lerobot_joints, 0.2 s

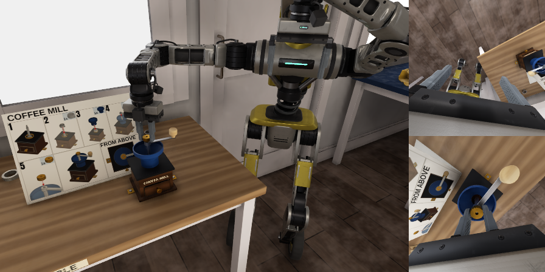R joints 96 77 -93 93 -89 93 -165, 418 -447 201, 0 0 -100, -3 100 0, 26. L joints 116 3 -73 69 110 -115 74, 403 -26 441, 0 0 -100, 0 -100 0, 110. Torso joints 394. Base. Camera 1094 -90 637, -84 -20 -50, -24 97 0
{"right_j1.pos": 96.3, "right_j2.pos": 77.1, "right_j3.pos": -93.4, "right_j4.pos": 93.4, "right_j5.pos": -88.6, "right_j6.pos": 92.6, "right_j7.pos": -165.2, "right_grip.pos": 24, "left_j1.pos": 116.1, "left_j2.pos": 2.9, "left_j3.pos": -73.3, "left_j4.pos": 69.0, "left_j5.pos": 109.9, "left_j6.pos": -114.7, "left_j7.pos": 74.4, "left_grip.pos": 100, "t1.pos": 393.9, "forward.pos": 0.0, "left.pos": 0.0, "turn_left.pos": 0.0}

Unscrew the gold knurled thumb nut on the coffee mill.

{"right_j1.pos": 96.1, "right_j2.pos": 77.0, "right_j3.pos": -92.8, "right_j4.pos": 93.3, "right_j5.pos": -88.6, "right_j6.pos": 93.0, "right_j7.pos": -153.7, "right_grip.pos": 33, "left_j1.pos": 116.0, "left_j2.pos": 2.9, "left_j3.pos": -73.3, "left_j4.pos": 69.2, "left_j5.pos": 109.9, "left_j6.pos": -114.7, "left_j7.pos": 74.5, "left_grip.pos": 100, "t1.pos": 394.1, "forward.pos": -0.2, "left.pos": 0.0, "turn_left.pos": 0.0}
